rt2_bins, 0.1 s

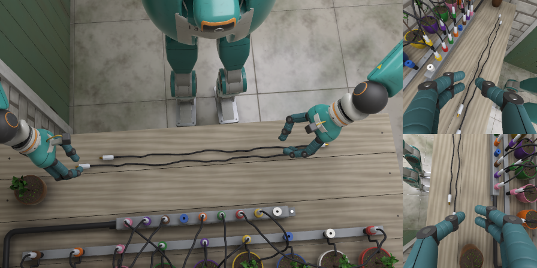R 469 -372 171, 18 39 -90, 97 7 22, 16, tips 0 -17 145, 12 16 146, -12 16 146. L 457 158 174, 19 -63 -75, -94 -35 5, 17, tips 0 18 146, 12 -16 146, -12 -16 146. Base. Camera 707 -79 1221, -27 2 -96, 8 100 0

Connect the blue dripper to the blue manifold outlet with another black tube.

0 119 134 121 113 140 126 223 128 128 128 128 128 128 128 128 128 125 148 125 147 129 118 221 128 128 128 128 128 128 128 128 128 128 128 128
